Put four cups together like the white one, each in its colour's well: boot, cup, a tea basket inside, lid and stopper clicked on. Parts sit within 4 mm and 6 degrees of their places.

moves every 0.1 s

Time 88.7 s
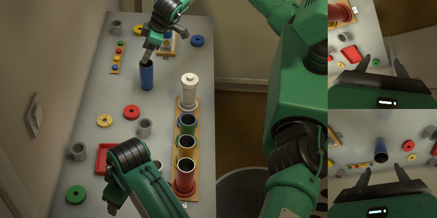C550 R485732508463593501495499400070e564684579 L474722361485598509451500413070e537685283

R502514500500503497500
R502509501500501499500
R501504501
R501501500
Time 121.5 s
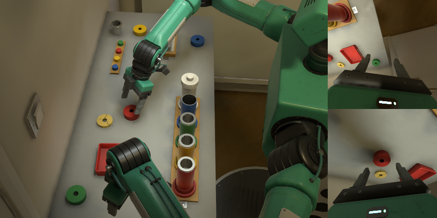C550 R473760473471594480555499416080e539698561 L474722361485598509451500413070e537685283

hold
R501499501
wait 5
R501511500
R501522500
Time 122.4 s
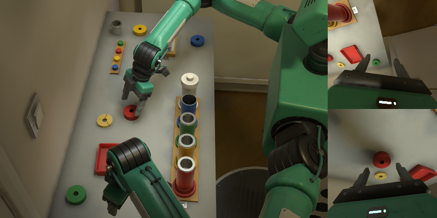C550 R473764473471594481555499416080e539699560 L474722361485598509451500413070e537685283

R501523501500501499500
R501517501
R501511500
R501506500500500501470
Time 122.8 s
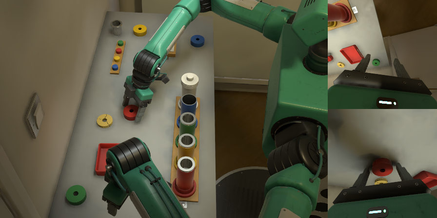C550 R473771473472594481554499416078e539703559 L474722361485598509451500413070e537685283

R501502501
R501501501
hold
hold
R501487500
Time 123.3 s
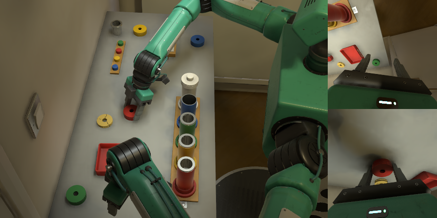C550 R473771473471594481554499416059e539704560 L474722361485598509451500413070e537685283

R502473499
R507462490501500499500
R513458479501499498500
R518460470502498498500
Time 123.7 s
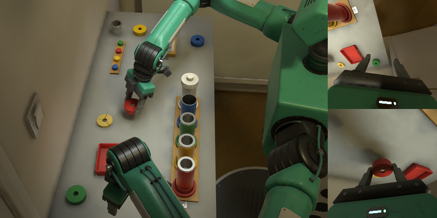C550 R475757468473594482554499416059e537696558 L474722361485598509451500413070e537685283

R521466465502498497500
R523471461502498497500e482479475
R524474459502498497500e481478470
R525477458502498497500
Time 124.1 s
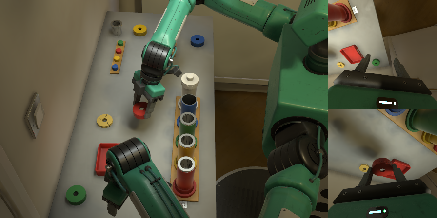C550 R484743451477596484557500418058e529687547 L474722361485598509451500413070e537685283

R526479458502498497500
R526480458502497497500
R526481457502497496500
R525482457502498496500
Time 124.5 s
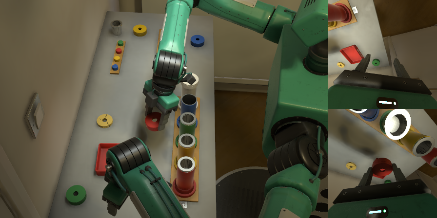C550 R494736435482597487560500420058e522680530 L474722361485598509451500413070e537685283

R526483456502498497500
R526484456502498497500
R527486456502497497500
R527489456502497497500
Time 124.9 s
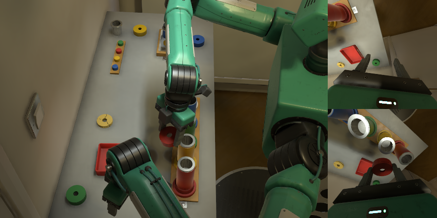C550 R506728412488599490562500422058e517674510 L474722361485598509451500413070e537685283

R526494457502498497500
R521502466501499497500
R515510478501499498500
R507511490
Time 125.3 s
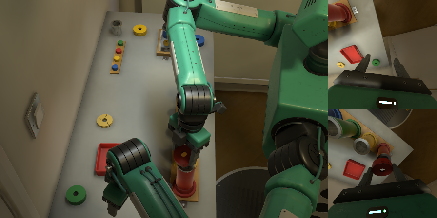C550 R515728398492599493564499423058e516673494 L474722361485598509451500413070e537685284

R503508497
R501504500
R501501501
hold
